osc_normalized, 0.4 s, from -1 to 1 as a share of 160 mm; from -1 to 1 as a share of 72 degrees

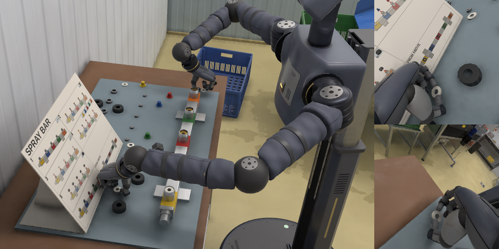R 320 -381 19, 0 0 -100, -99 -14 0, 10, tips 18 28 107, 18 63 108, 6 44 69, -10 40 61, -21 39 55. L 674 181 12, 0 0 -100, -64 76 0, 10, tips 18 -28 107, 18 -63 108, 7 -43 68, -10 -40 61, -21 -39 55. Camera 666 1330 1063, -14 -81 -57, -99 13 5

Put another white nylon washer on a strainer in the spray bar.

[0.041, 0.104, 0.470, 0.000, -0.001, -0.132, 1.00, 0.001, 0.006, -0.003, 0.000, 0.000, 0.000, 0.000, 0.001, -0.030, 0.001, 0.005, -0.016, -0.007, 0.012, -0.016, -0.252, -0.060, 0.201, 0.000, 0.000, 0.000, 1.00, 0.000, 0.000, 0.000, 0.000, 0.000, 0.000, 0.000, 0.000, -0.026, 0.001, -0.006, -0.011, -0.006, -0.006, -0.020]
